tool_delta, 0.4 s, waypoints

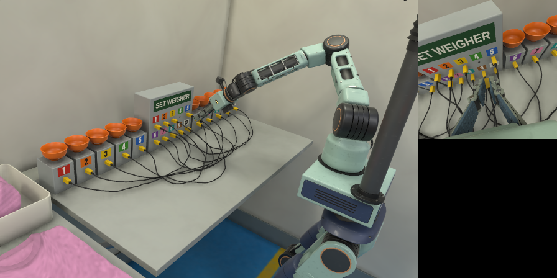R 25 551 1391, -56 71 43, 61 0 79, 13. Camera 1518, 5 42 90, 99 -11 0

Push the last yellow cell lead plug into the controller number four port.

R529486543504500497487
